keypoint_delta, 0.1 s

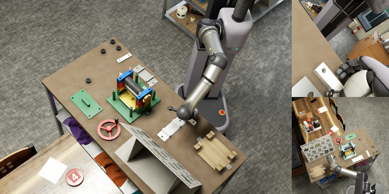R 331 1632 936, 2 100 -2, 69 0 73, 36, tips 12 15 105, 18 64 105, 3 64 105, -11 64 102. Base. Camera 1646, 5 84 54, 100 -6 0

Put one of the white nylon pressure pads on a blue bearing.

R500500500509500510490500490t500511500i501493500m500493500r500500500 B500500500
